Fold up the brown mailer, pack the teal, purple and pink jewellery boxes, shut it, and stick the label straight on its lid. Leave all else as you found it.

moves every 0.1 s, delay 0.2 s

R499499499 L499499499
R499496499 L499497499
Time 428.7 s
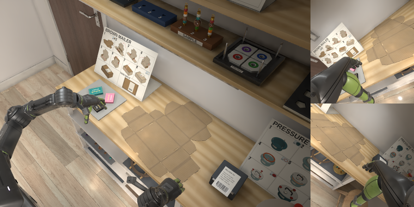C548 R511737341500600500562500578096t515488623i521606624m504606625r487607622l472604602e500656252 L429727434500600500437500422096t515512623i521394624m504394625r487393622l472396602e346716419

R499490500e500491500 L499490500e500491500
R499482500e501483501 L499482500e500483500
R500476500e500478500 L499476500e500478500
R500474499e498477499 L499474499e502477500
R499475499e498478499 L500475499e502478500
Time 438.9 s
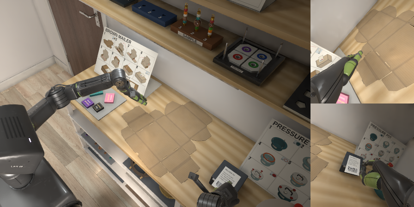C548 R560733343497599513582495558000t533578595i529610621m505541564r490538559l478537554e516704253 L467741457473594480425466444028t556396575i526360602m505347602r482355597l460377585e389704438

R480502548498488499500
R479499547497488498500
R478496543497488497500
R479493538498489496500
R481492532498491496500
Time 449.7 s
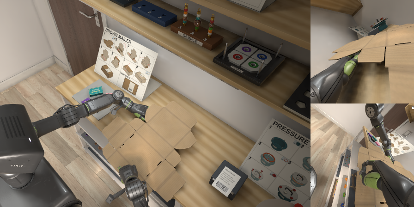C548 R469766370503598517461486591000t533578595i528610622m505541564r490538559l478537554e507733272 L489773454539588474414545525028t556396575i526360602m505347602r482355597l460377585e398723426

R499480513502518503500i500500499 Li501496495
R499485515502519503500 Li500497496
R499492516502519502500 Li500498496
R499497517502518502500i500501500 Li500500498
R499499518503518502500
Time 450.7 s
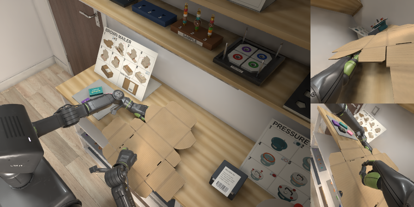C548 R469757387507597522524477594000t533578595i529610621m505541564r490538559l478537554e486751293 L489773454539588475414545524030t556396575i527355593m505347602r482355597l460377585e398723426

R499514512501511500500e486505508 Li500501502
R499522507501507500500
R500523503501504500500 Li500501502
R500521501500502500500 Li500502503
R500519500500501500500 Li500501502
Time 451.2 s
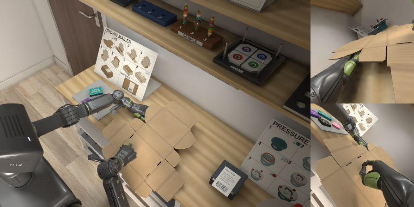C548 R468765394511597521545476586000t533578595i529610621m505541564r490538559l478537554e478754297 L488773454539588475414545524030t556396575i526356595m505347602r482355597l460377585e398723426

R500520499 Li500501502
R501517499i501496502 Lt501500499
Ri501495502 Li501499500
Ri501491504 Lt502500498
Ri501490504 Li500499499
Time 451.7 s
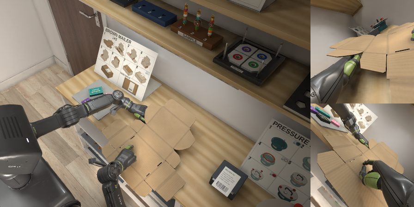C548 R468771395512596526546471584000t533578595i528617618m505541564r490538559l478537554e476755293 L488773454539588475414545524029t554396576i527357598m505347602r482355597l460377585e399723426

Ri501488505 Lt502499497i500499499
Ri501487505 Lt503499498i500500499e497500503
Ri501487505e503505508 L500497500i500500499e494504504
R500509499i501486505e504509510 L500497500e492510505
R500509499i501486506e503513512 Lt502500498e491513505
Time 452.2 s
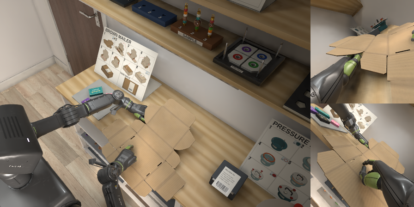C548 R469771395512596527546471584000t533578595i529616619m505541564r490538559l478537554e477756293 L488773454539588475414545525029t555396574i527357597m505347602r482355597l460377585e398724426

Ri501485506e502515513 Le491514506
Ri501485506e503517514 Le491515506
Re503517514 Li500500501e492515506
Ri500485505e502517514 L500498500t501499499e493514506
R500510498e502515514 Le494512505
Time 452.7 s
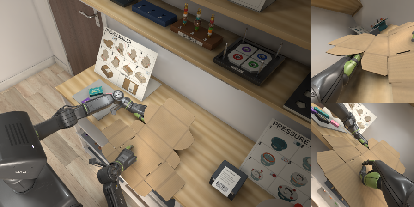C548 R469770395513596527546470584000t533578595i529614620m505541564r490538559l478537554e478764298 L488773454539588475414545525029t556396574i527356596m505347602r482355597l460377585e393732429

Ri500484505e502512512 Le496511504
Ri500483505e501509510 Lt502500499i500500499e497508503
R499510498i499482506 L499499500t501500499
R499510498i499481506 Li500500499
Ri498481506 Lt502500499
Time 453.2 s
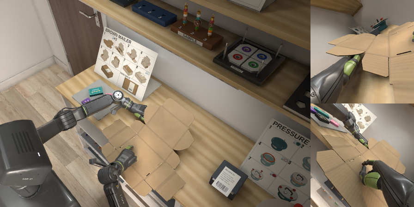C548 R469771395512596527546471584000t533578595i530613620m505541564r490538559l478537554e479771302 L488773454539588475414545525029t556396574i527357597m505347602r482355597l460377585e391737431

Lt502500499
Ri498480505
Lt503501499
Ri498479505 L501498499500502499500
L506495497501507496500
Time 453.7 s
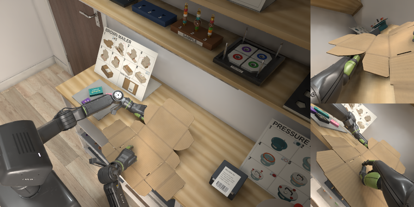C548 R469770395512596527546471584000t533578595i529612620m505541564r490538559l478537554e479770302 L488773454539588475414545524029t555396574i527357596m505347602r482355597l460377585e391737431

Ri498479506 L510492494503513493500
L507486494507515493500t502500499
Ri499479506 L501482496511513495500
L495482496513512499500
Ri498478506 L492483494513512503500t503500499
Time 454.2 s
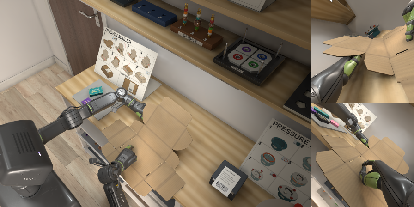C548 R469770395512596527546471584000t533578595i529611621m505541564r490538559l478537554e479770302 L491768453542587475425549545029t555396574i527357596m505347602r482355597l460377585e399732430

L492485494512511507500
L491488494511510510500t506502499
L491489495510509512500t505501499
L491490495510509513500t508503499
Ri498477505 L491491494510508514500
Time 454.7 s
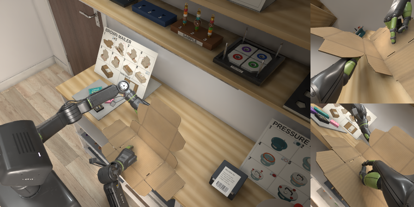C548 R469770395512596527546471584000t533578595i529611621m505541564r490538559l478537554e479770302 L486761451522597489431523569028t554395574i527357596m505347602r482355597l460377585e400724434

L490491493510507514500t506502500
L489492493510506514500
Ri498477505 L488493492510506513500
L485495488510505509500t506503501e489494507
Ri498477505 L481497485511503505500t505503501e476499511
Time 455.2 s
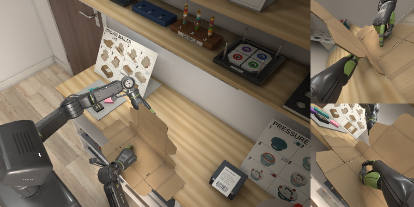C548 R469770395512596527546471584000t533578595i529611621m505541564r490538559l478537554e479770302 L480758448497600504437495577028t555395573i527357596m505347602r482355597l460377585e403716435

L479498484510501501500t505503501
Ri497476505 L480496484509500499500
L480493485509499498500t505502500
L481491485509499499500t504501500
L485494487509500501500
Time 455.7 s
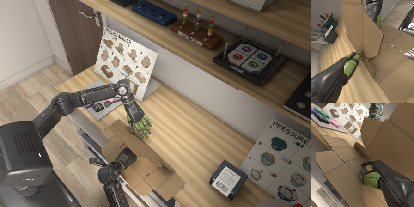C548 R469770396512596527546471584000t533578595i529610621m505541564r490538559l478537554e479771303 L469756441494597522438479575030t556397575i527357596m505347602r482355597l460377585e388717440

L489497490510501504500
L492499492512501506500
Ri498476506 L494502493513502507500
L496504494509502506500t507503499
Li504501502
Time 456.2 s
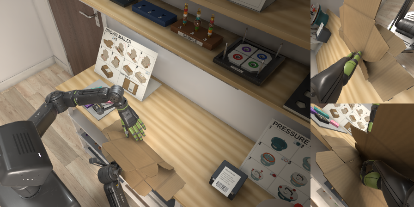C548 R469770396512596527546471584000t533578595i528610621m505541564r490538559l478537554e479771302 L464753437488591540438461569029t552395575i523354593m505347602r482355597l460377585e385714441

Lt510503499i504502503
Li505502504
Ri498475505 Lt510503499i505504506
Li506505506
Ri498474505 Lt511504499i507504504
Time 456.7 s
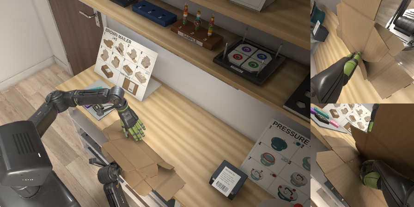C548 R469770395512595527546470584000t533578595i528611621m505541564r490538559l478537554e479771302 L463752437487590541438460568030t552395575i522354594m505347602r482355597l460377585e386714441

Lt512504499i507504505
Lt512504499i508505506
Li508506507
Li509507507
Lt512504499i509507507
Li510507506
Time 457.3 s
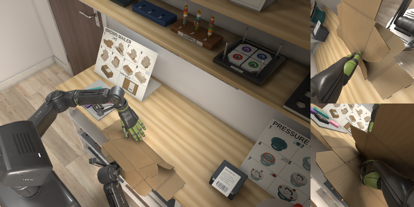C548 R469770395513595527546470584000t533578595i529610621m505541564r490538559l478537554e479771302 L464752437487591541438461568030t554396575i524355595m505347602r482355597l460377585e386714441

Lt511504499i510507507
Lt511504499i510507507
Li510507507
hold
Ri498475506 Li510508507
Li510508508
Li511508508
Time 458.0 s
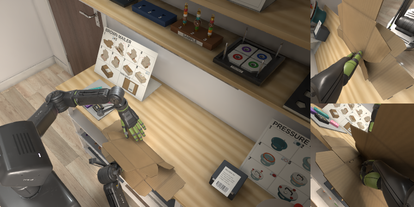C548 R469770395513595527546470584000t533578595i529610621m505541564r490538559l478537554e479771302 L464752437488591540437461568030t556396574i526356596m505347602r482355597l460377585e386714441

hold
Ri498475505
hold
Li511509508
Lt509503498
Lt508503498
hold
Lt508503499
Lt507503500i511509508
Lt506502500
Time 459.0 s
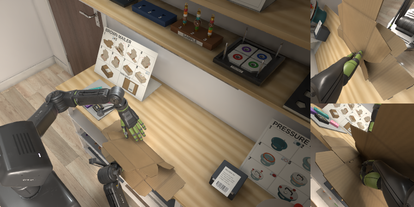C548 R469770395513595527546470584000t533578595i529609622m505541564r490538559l478537554e479771302 L464752437488591540437462567030t558397573i526356596m505347602r482355597l460377585e386714441

Li512509509
Lt505502500
hold
Ri497476504 Lt504503500i512512510
Lt504502501
Lt502501501
Lt500500501i513508506
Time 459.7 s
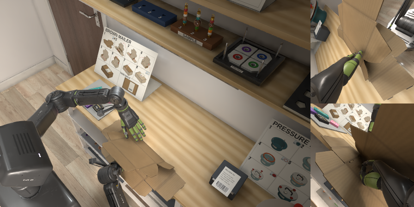C548 R469770395513595527546470584000t533578595i529609621m505541564r490538559l478537554e479771302 L464752436488591540437462568031t558398574i526357598m505347602r482355597l460377585e386714441

Li513509506
Lt499500500
Lt498499500i513509507
Lt497499500i513510508
Ri497475505 Lt494498500
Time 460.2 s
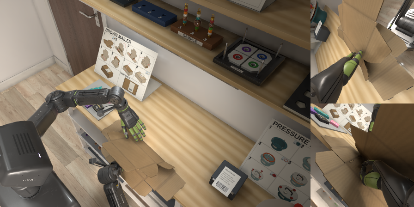C548 R469770395513595527546470584000t533578595i529609621m505541564r490538559l478537554e479771302 L464752436488591540437462567030t557397574i526357596m505347602r482355597l460377585e385714441

Lt498499500
Lt501500500i514510508
Lt503501500
hold
Ri497475506
Li514509509
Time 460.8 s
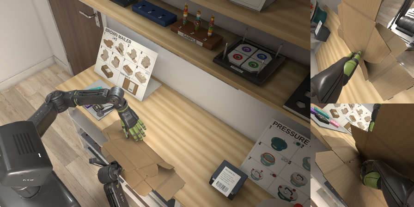C548 R469770396512596527546470584000t533578595i529609621m505541564r490538559l478537554e479771303 L464752436488591540437462567029t555396574i526357596m505347602r482355597l460377585e385714441

Ri497476506
L496508499i515510509
Li515509508
Li515508507
Ri498477505
Lt502500500
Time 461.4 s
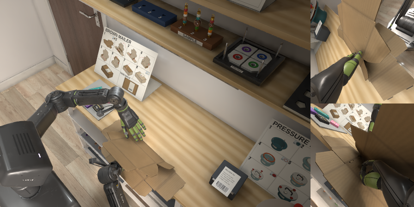C548 R469770395512595527546470584000t533578595i528609622m505541564r490538559l478537554e479771303 L464752437488591541437462567030t555396574i526356597m505347602r482355597l460377585e385714441

Li515509508
Lt499500501i516509507
Lt501500501i515510507
Li516509506
Ri498477504 Li516508505
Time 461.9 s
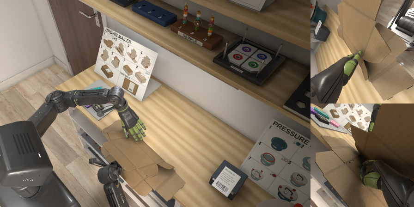C548 R469770395512595527546470584000t533578595i529610622m505541564r490538559l478537554e479771302 L464752436488591541437462567029t555396575i526357598m505347602r482355597l460377585e385714441

Lt502501500
Lt501500500i516507504
Lt500499500i516507504
Ri497477505 Lt501500500i516506502
Lt501500500i516505501
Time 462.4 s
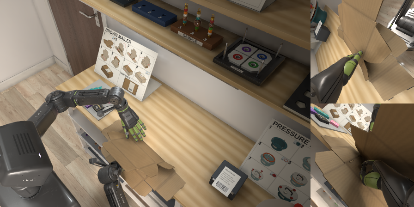C548 R469770395512595527546470584000t533578595i529609621m505541564r490538559l478537554e479771302 L464752436488591540437462567029t556396574i526358599m505347602r482355597l460377585e385714441

L496508499503505504500t500501500i516505501
L499507501497504501500t501501500i516506502
L504505504491504498500t497499501i516506503
Ri497478505 L510505509488504497500t499499500i514503500
L517506514487503498500t494497500i512505503
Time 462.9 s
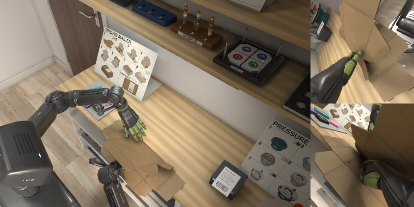C548 R469770395512595527546470584000t533578595i529609621m505541564r490538559l478537554e479771303 L465753438491594533436469570030t557397574i533358596m505347602r482355597l460377585e384716441

L523508518487502500500t497499500i505500500
L526509521488500500500t499500500i498502503
L524508523489496498500t502501500i495499501
L518507525490493496500t502501501i488499502
L507506529492491494500i488497499
